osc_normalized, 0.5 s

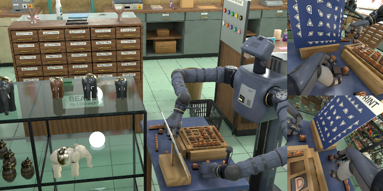R 594 2 869, 0 1 -100, 90 44 0, 26, tips 15 26 124, 23 67 126, 6 67 126, -10 40 66, -21 39 60. L 532 235 807, -46 -66 -59, -82 58 0, 26, tips 15 -18 124, 15 -75 126, 6 -43 75, -10 -40 66, -21 -39 60. Camera 1412 1379 1828, -38 -83 -41, -91 42 0

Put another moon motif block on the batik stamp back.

[0.000, 0.000, 0.000, 0.000, 0.000, 0.000, 0.46, 0.000, 0.000, 0.000, 0.000, 0.000, 0.000, 0.000, 0.000, 0.000, 0.000, 0.000, 0.000, 0.000, 0.000, 0.000, 0.000, 0.000, 0.000, 0.000, 0.000, 0.000, 0.72, 0.000, -0.047, 0.000, 0.002, 0.073, 0.001, 0.000, 0.000, 0.000, 0.000, 0.000, 0.000, 0.000, 0.000, 0.000]
